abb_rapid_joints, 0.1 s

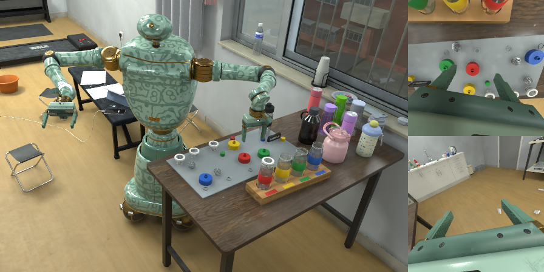R joints 71 84 -75 130 12 -36 -88, 558 -311 975, 92 25 -30, 26 -97 -1, 110. L joints 102 102 -87 111 127 -112 75, 350 535 929, 1 1 -100, 48 -88 0, 85. Torso joints 244. Base. Camera 1811 528 1840, -83 -13 -54, -19 98 6
T_ROB_R: MoveAbsJ [70.8,83.6,-75.4,129.5,12.2,-36.3,-88.5], vmax, fine, tool0;
T_ROB_R: g_MoveTo 110.0;
T_ROB_L: MoveAbsJ [102.1,102.0,-87.3,111.5,127.3,-112.2,75.0], vmax, fine, tool0;
T_ROB_L: g_MoveTo 85.2;
Set_torso [244.1];
Set_base [0.0,0.0,0.0];

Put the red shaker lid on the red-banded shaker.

T_ROB_R: MoveAbsJ [70.8,83.6,-75.4,129.5,12.3,-36.4,-88.5], vmax, fine, tool0;
T_ROB_L: MoveAbsJ [101.7,108.5,-93.3,120.5,121.0,-104.8,73.8], vmax, fine, tool0;
Set_base [0.0,-0.2,0.0];
